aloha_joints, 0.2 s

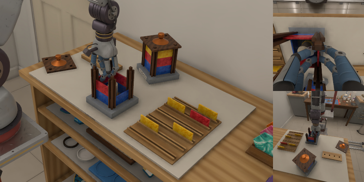R joints -4 32 123 0 25 -88, 657 33 974, 0 0 -100, -3 100 0, 0, tips 19 -8 147, 18 8 146, -18 6 146, -18 -10 146. Torso joints 534. Camera -44 -733 1624, 62 54 -57, 68 -73 5
[-0.071, 0.564, 2.153, 0.009, 0.429, -1.536, 0.00, 0.019, -0.008, 0.147, 0.018, 0.008, 0.146, -0.018, 0.006, 0.146, -0.018, -0.010, 0.146, 0.534]

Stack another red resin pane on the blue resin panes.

[-0.071, 0.570, 2.153, 0.008, 0.420, -1.536, 0.00, 0.019, 0.004, 0.141, 0.018, -0.009, 0.138, -0.018, -0.011, 0.138, -0.018, 0.005, 0.139, 0.534]
